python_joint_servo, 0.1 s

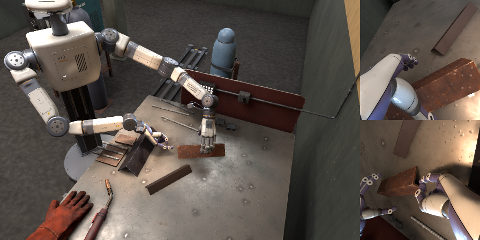R joints 48 -5 -76 69 28 -38 167, 557 284 93, 24 97 -9, 43 -19 -88, 0, tips 33 78 94, 29 110 121, 5 41 64, -10 38 59, -22 37 55. L joints 56 44 -52 44 98 -59 -45, 670 405 66, -7 -16 -98, -86 50 -2, 96, tips 15 18 119, 21 -112 120, 4 -113 121, -12 -113 118, -28 -111 97. Torso joints 636. Base. Camera 1371 -238 1091, -60 43 -68, 57 82 2
right.servo_j([0.839, -0.089, -1.324, 1.202, 0.483, -0.664, 2.914])
right.gripper.move(0.000)
right.move_thumb(0.033, 0.078, 0.094)
right.move_index(0.029, 0.110, 0.121)
right.move_middle(0.005, 0.041, 0.064)
right.move_ring(-0.010, 0.038, 0.059)
right.move_little(-0.022, 0.037, 0.055)
left.servo_j([0.985, 0.768, -0.905, 0.768, 1.717, -1.029, -0.785])
left.gripper.move(0.096)
left.move_thumb(0.015, 0.018, 0.119)
left.move_index(0.021, -0.112, 0.120)
left.move_middle(0.004, -0.113, 0.121)
left.move_ring(-0.012, -0.113, 0.118)
left.move_little(-0.028, -0.111, 0.097)
torso.move(0.636)
base.move(0.000, 0.000, 0.000)

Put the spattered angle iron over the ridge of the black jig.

right.servo_j([0.833, -0.126, -1.339, 1.112, 0.487, -0.606, 2.900])
right.move_ring(-0.010, 0.037, 0.059)
right.move_little(-0.022, 0.037, 0.056)
left.servo_j([0.974, 0.765, -0.899, 0.753, 1.723, -1.025, -0.801])
left.move_thumb(0.015, 0.019, 0.119)
left.move_ring(-0.013, -0.113, 0.118)
left.move_little(-0.029, -0.111, 0.098)
